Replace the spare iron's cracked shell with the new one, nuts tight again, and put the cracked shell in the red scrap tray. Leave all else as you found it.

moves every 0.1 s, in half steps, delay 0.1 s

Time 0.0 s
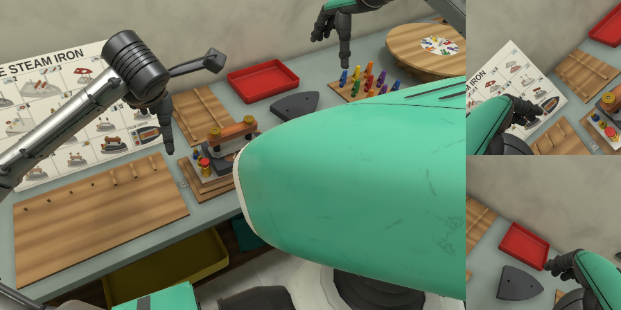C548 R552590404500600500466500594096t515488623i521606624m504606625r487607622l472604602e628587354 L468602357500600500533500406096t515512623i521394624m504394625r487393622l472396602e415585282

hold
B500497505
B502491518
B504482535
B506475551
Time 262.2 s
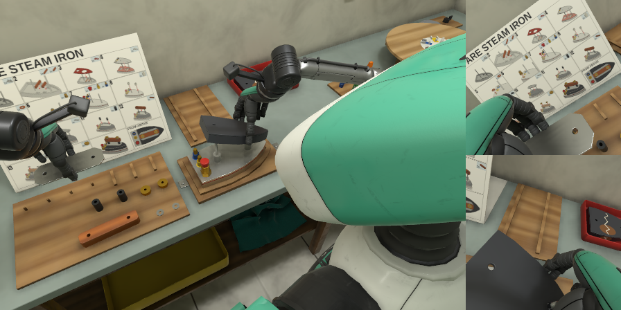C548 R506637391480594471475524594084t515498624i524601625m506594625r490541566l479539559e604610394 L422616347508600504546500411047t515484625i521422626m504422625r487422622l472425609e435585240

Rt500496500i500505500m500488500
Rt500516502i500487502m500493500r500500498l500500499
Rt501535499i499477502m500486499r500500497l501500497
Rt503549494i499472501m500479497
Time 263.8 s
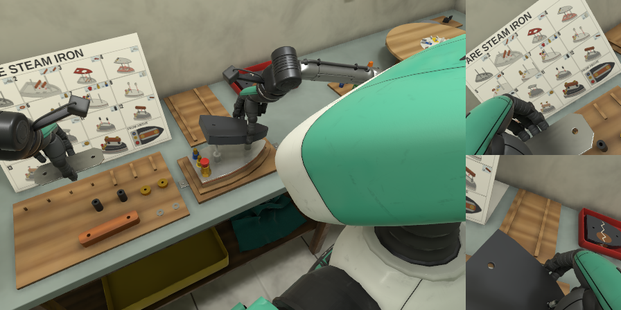C548 R506636391483596479471516594079t515500625i523597625m506592625r490542556l478542551e603609394 L422616347508600504546500411047t515484625i521422626m504422625r487422622l472425609e435585240

R501488496517490500500
R501490498517490500500
R501490496515490499500
R501490496515490499500e504488501
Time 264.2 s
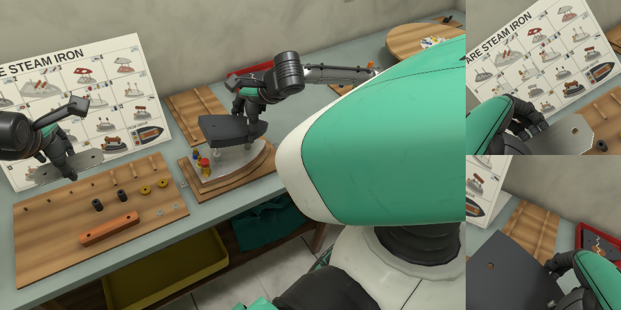C548 R507634391485598489465505593079t515500625i524597625m506592625r490543556l478542551e603608394 L422616347508600504546500411047t515484625i521422626m504422625r487422622l472425609e435585240

R501490496515492499500
R501490498513492500500
R501494498510492501500
R501496498508494501500
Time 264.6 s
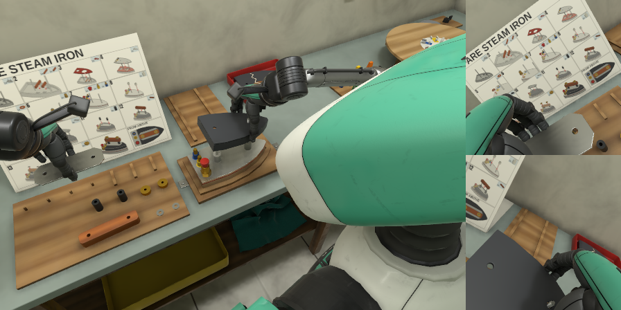C548 R507632391486599498458496591079t515500625i524597625m506592625r490543556l478542551e604606394 L422616347508600504546500411047t515484625i521422626m504422625r487422622l472425609e435585240

R501496498506498500500
hold
hold
hold
R503498499503498499500 Lt499482496i500510498
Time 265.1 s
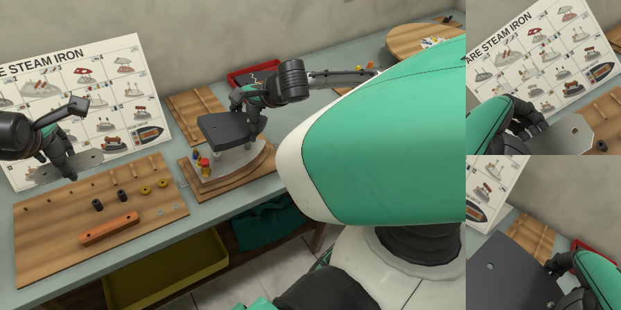C548 R507632391486599500458494591079t515500625i524597625m506592625r490543556l478542551e604606394 L422616347508600504546500411047t515484625i521422626m504422625r487422622l472425609e435585240

R503496499503496497500
R501496498504496495500
R501496498504498495500
R501498498504500495500
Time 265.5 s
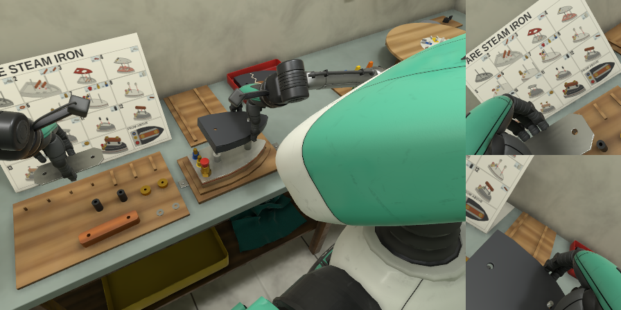C548 R507632391489599503456493589079t515500625i524597625m506592625r490543556l478542551e603606395 L422616347508600504546500411047t514484624i521423625m504422625r487421622l472425609e435585240

R500498500504502495500t504545494i499477501
hold
R500498500501498496500 Lt502482497r499502500
R501498498502498494500
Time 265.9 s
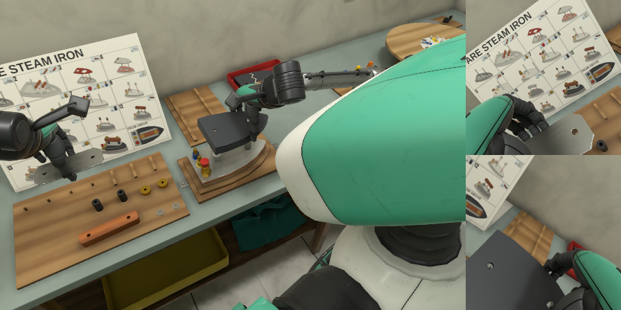C548 R507632391493600504455493589079t516500625i524597625m506592625r490543556l478542551e601605395 L422616347508600504546500411047t514484624i521422625m504422625r487421622l472425609e435585240

R499500497503500492500
R499502497505500493500
R499502497505500491500
R501502498505500491500
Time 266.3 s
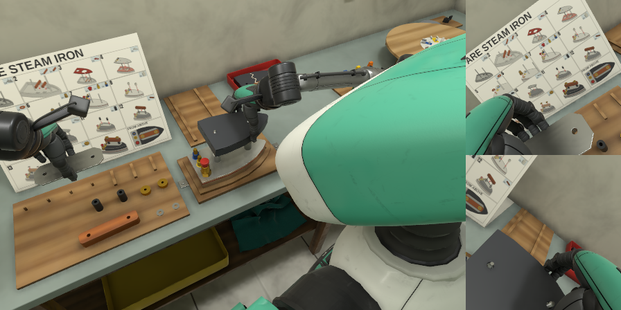C548 R507633391499600508455493589079t516500625i524597625m506592625r490543556l478542551e598605395 L422616347508600504546500411047t514484624i521422625m504422625r486422622l472425609e435585240

R500502500505500493500
hold
hold
R501498498
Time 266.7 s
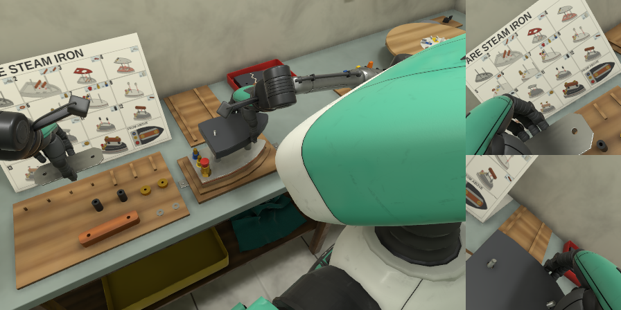C548 R507633391501600509455492589079t516500625i524597625m506592625r490543556l478542551e596605395 L422616347508600504546500411047t514484624i521422625m504422625r486422622l472425609e435585240

hold
R501500498
R501506498
R500514500
R502518501
R502518501
